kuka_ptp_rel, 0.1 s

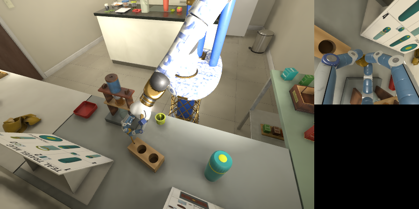R joints -40 36 -49 127 -2 -8 103, 556 -113 177, 55 -40 -74, -21 -92 34, 13, tips 0 -17 146, 5 3 141, -17 13 147. Torso joints 587. Base. Camera 799 148 679, -62 -29 -73, -37 93 -5

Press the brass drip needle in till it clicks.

PTP_REL {A1 -2.36, A2 -2.44, A3 -3.03, A4 0.05, A5 -0.12, A6 2.64, A7 -1.06}
GRIP(0.3)
